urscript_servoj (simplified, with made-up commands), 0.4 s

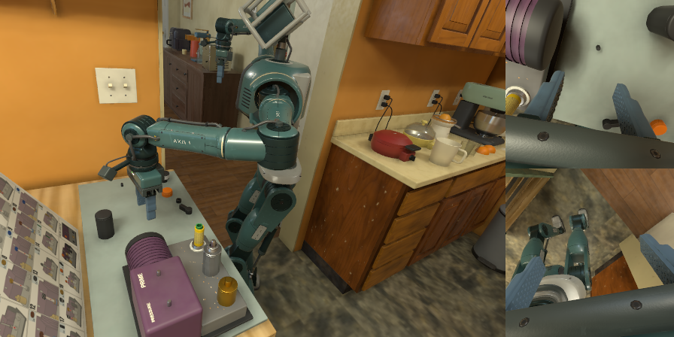R joints 0 123 35 136 -44 86 -125, 252 -244 346, 0 0 -100, 0 -100 0, 110. L joints 83 90 -88 104 89 -85 51, 363 483 144, -1 -1 -100, 60 -80 0, 57. Torso joints 464. Base. Camera 157 1067 604, -8 -88 -47, -99 1 13
right: servoj([-0.0082, 2.1527, 0.6097, 2.3714, -0.7672, 1.5037, -2.1801])
right: rq_move(0)
left: servoj([1.4551, 1.5723, -1.5424, 1.8205, 1.5567, -1.4904, 0.8957])
left: rq_move(122)
set_torso([0.464])
set_base([0.000, 0.000, 0.0000])

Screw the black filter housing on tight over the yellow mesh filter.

right: servoj([-0.0071, 2.1525, 0.6103, 2.3700, -0.7654, 1.5056, -2.1807])
left: servoj([1.5216, 1.2696, -1.6451, 1.5330, 1.5615, -1.4491, 0.9928])
